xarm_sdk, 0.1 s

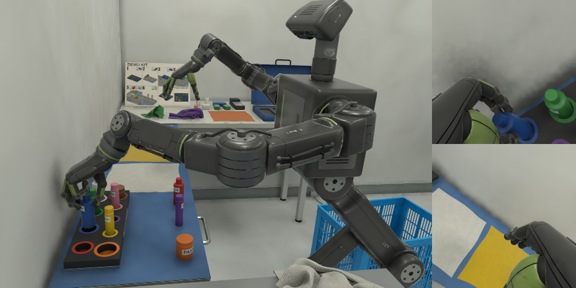R 383 -379 1059, 0 0 -100, 100 0 0, 96, tips 15 -12 123, 21 106 124, 4 106 125, -13 107 122, -28 104 102. L 652 128 897, 1 0 -100, -100 0 -1, 25, tips 15 -26 124, 24 -65 125, 6 -66 125, -10 -43 56, -22 -42 51. Base. Camera 491 934 1321, -17 -93 -32, -98 17 5
right.set_servo_cartesian([383.3, -378.9, 1059.1, -179.9, -0.1, 90.0])
right.set_gripper_position(850)
right.move_thumb(15.0, -12.0, 123.1)
right.move_index(21.1, 105.6, 124.2)
right.move_middle(4.0, 106.3, 125.3)
right.move_ring(-12.5, 106.7, 121.6)
right.move_little(-28.2, 104.4, 102.2)
left.set_servo_cartesian([651.9, 127.9, 896.8, -179.6, 0.2, -90.0])
left.set_gripper_position(221)
left.move_thumb(14.9, -25.6, 124.2)
left.move_index(24.1, -65.3, 125.0)
left.move_middle(6.4, -65.8, 125.2)
left.move_ring(-10.0, -43.3, 55.9)
left.move_little(-21.9, -42.0, 51.1)
base.move(0.0, 0.0, 0.0)

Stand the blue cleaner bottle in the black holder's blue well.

right.set_servo_cartesian([383.4, -378.8, 1059.1, -179.9, -0.1, 90.0])
left.set_servo_cartesian([651.9, 126.9, 894.2, -179.6, 0.2, -90.0])
left.set_gripper_position(90)
left.move_thumb(15.9, -36.5, 121.5)
left.move_index(23.2, -59.6, 123.4)
left.move_middle(6.3, -61.1, 123.5)
left.move_ring(-10.1, -43.6, 55.6)
left.move_little(-21.5, -42.1, 51.3)
base.move(-0.2, 0.0, 0.0)
